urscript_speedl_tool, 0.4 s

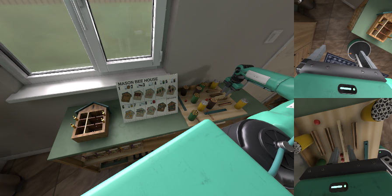R 632 561 562, 0 100 0, 22 0 -98, 28. L -654 214 65, 0 100 0, 88 0 48, 110. Base. Head -28 48. Camera 657, 0 74 67, 100 0 0

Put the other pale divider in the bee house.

speedl(in_tool([-0.005, 0.000, 0.001, 0.00, 0.00, 0.00]), a=5) # right
rq_move(189) # right
speedl(in_tool([0.000, 0.000, 0.000, 0.00, 0.00, 0.00]), a=5) # left
rq_move(0) # left
set_base([0.000, 0.000, 0.000])
set_head([0.00, 0.00])
